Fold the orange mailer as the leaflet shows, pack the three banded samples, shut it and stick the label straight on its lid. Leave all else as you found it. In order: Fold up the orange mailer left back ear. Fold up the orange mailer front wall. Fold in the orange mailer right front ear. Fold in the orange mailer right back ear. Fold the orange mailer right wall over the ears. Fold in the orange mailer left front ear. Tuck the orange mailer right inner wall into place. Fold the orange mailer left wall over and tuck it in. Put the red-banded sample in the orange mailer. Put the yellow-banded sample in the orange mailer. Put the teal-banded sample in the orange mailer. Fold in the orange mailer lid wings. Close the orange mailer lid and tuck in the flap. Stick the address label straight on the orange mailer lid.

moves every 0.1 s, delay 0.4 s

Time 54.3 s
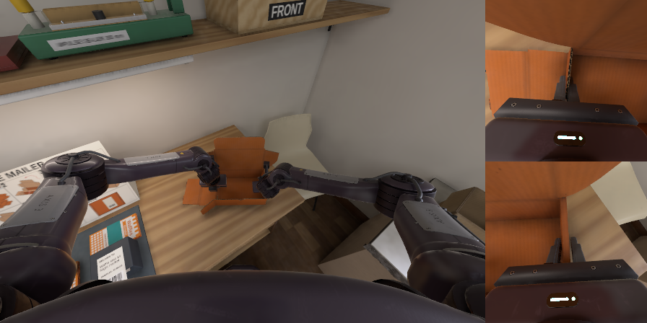C551 R527674352506585552600491503019e593586294 L470676352500596528600500500002e410575301 E500552

hold
R506513499
R507510499
R507507500
R508505500e501497502
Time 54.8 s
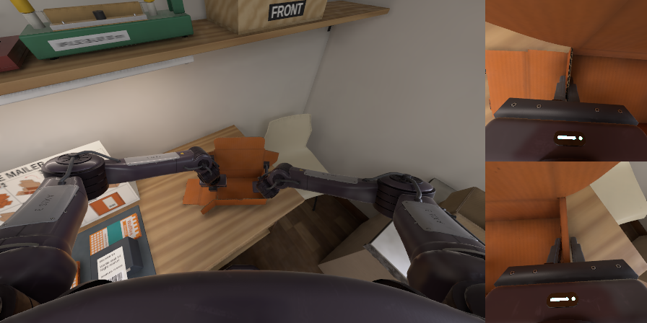C551 R527674353507585552599490502018e593587295 L470676352500596528600500500002e411575301 E500552

R508505500
hold
R508508499
R509511499
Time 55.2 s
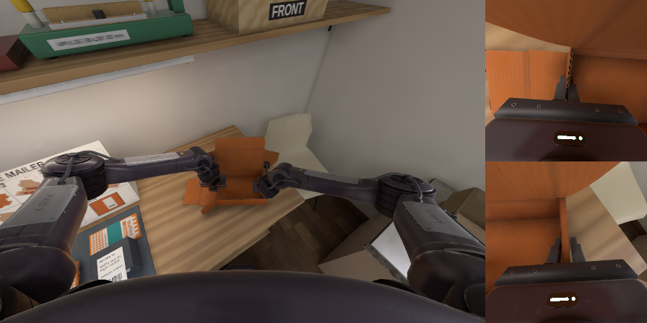C551 R528673352508585552599490502019e593586294 L470676352500596528600500500002e411575301 E500552

R509513499
R510516499
R510519499
R511520499
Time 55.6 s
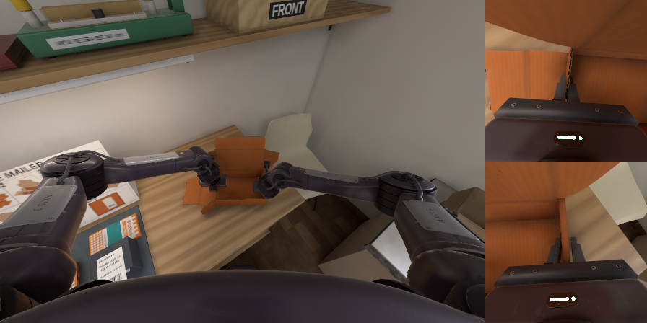C551 R528673352508585552599490502019e593586294 L470675352500596528600500500002e411575301 E500552

R511520499
hold
hold
R510520499503500497482
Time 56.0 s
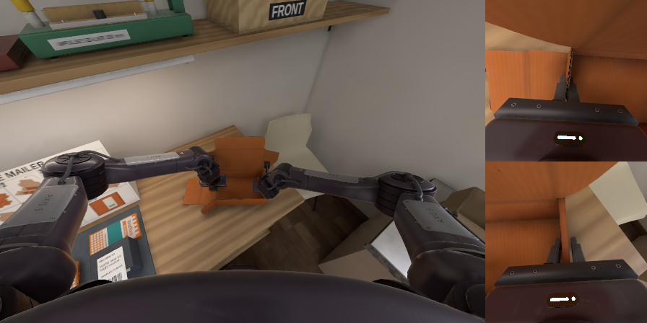C551 R528674353507585553600490502018e593586295 L470676353500596528600500500002e411575301 E500552

R509521499
R508522499
R509522499
R510522499
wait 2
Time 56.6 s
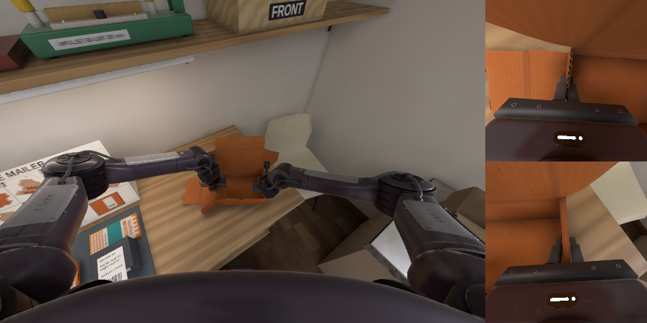C551 R527674353506585552600492502013e593586295 L470676353500596528600500500002e411575302 E500552

hold
hold
R509523499503500494510
R509523499503500494507
R508523499
hold
R508524499
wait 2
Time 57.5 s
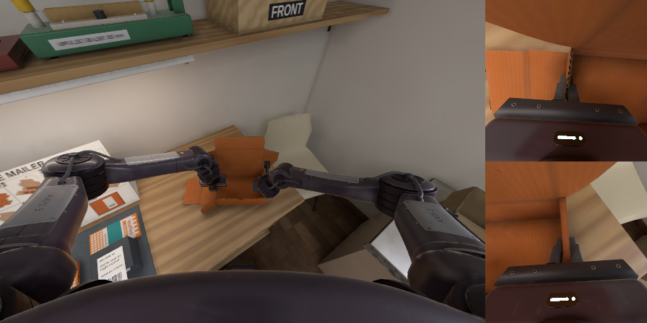C551 R527674353505585552600493502013e593586295 L470676353500596528600500500002e411575302 E500552

hold
hold
R501515502505500504480
R496508503505500510500
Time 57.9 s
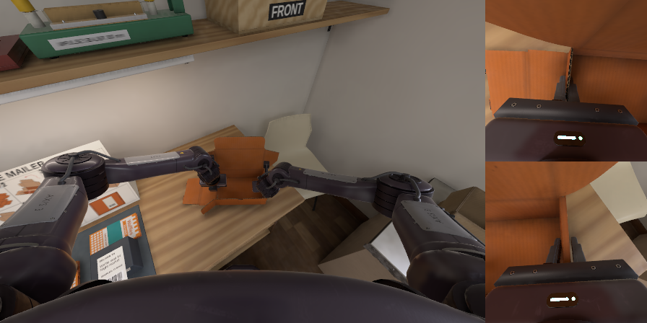C551 R527674353508586551599490502020e592587296 L470676353500596529600500500002e411575302 E500552

R497507504505500507500
L496511498499499501528
R501509503503500500500 L496510498
L497508499
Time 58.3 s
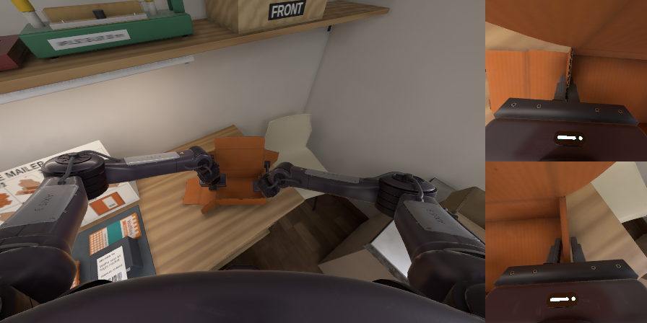C551 R526674353501586551600498502020e595585294 L470675352500596528600500500002e411575301 E500552

L498506500500499500500
L504505501
L509503500
L509498501499500499522e506497504
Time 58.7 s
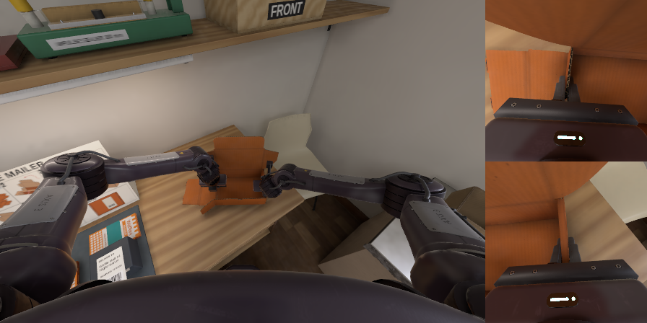C551 R526673353499585552600500501009e596585294 L468676352499596528600501501018e410575301 E500552

L509480501e500489504
L503462500500500500540e493483502
L499457498501502500540e490480500
L498463495501507500540
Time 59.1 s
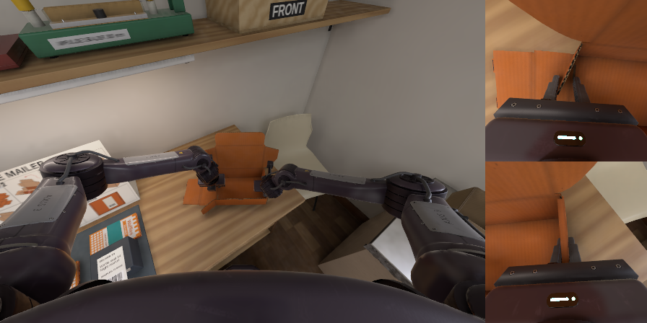C551 R526673353499585552600500501009e596585293 L469675352499596528600500502044e411574301 E500552

L495475490501519501531
L493487485502531501500
L492495481503536501500
L491498481504538501500e474491479
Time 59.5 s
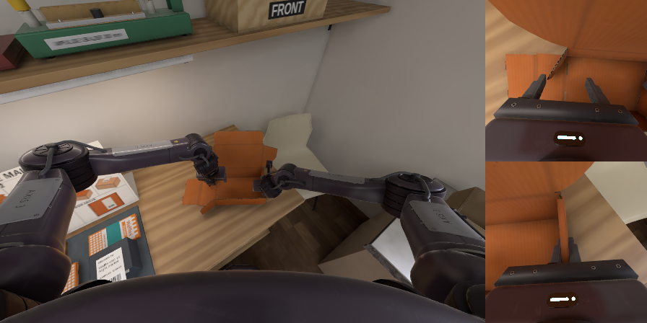C551 R526673353499585552600500502009e596585293 L469658351501596529600500497093e406566300 E500552

L491500480504538501500e476489479
L492500479503538501500
L492499479503538501500
L491500479504538501500
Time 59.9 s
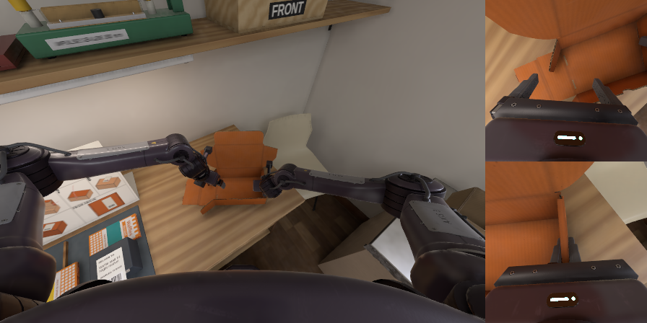C551 R526673353499585552600500502009e596585293 L466654343514595529585504447110e394562292 E500552

L491503479504538502500
L492507480503536502500
L494518486502526501500
L495527494501513500500e504507504
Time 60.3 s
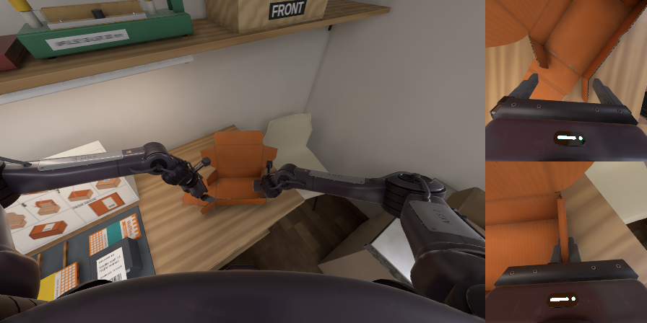C551 R526674353499585552600500502009e596585293 L462654334528593522541509409110e385559282 E500552

L492527507500505500500e506505508
L487520522
L489511535
L495503542500500500470
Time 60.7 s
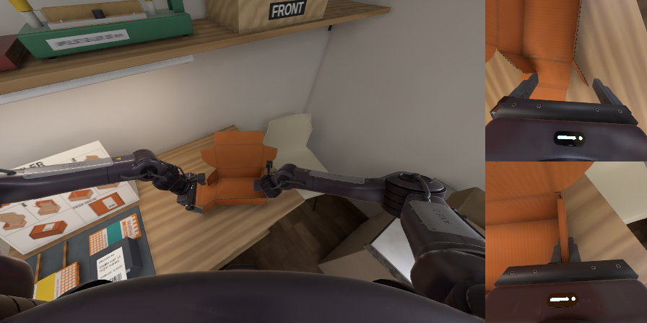C551 R526674353499585552600500502009e596585293 L459662328534593513503512401110e384560280 E500552

L504500532
L513499516501499500460
L520499505501499500460
L524499501500500500460
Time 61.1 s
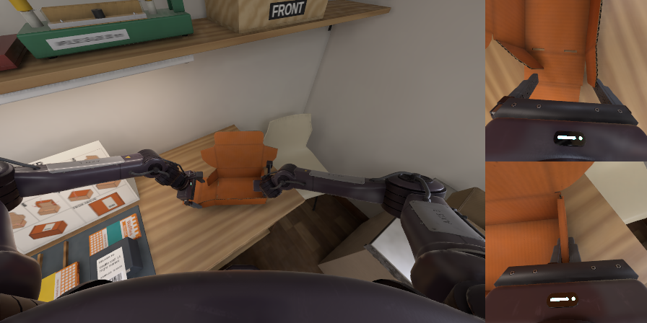C551 R526674353499585552600500502009e596585293 L455667342534593512501512401110e389561287 E500552

L529500500500500500460
L533501500500500500480e519503516
L533500500
L530499501500500500540
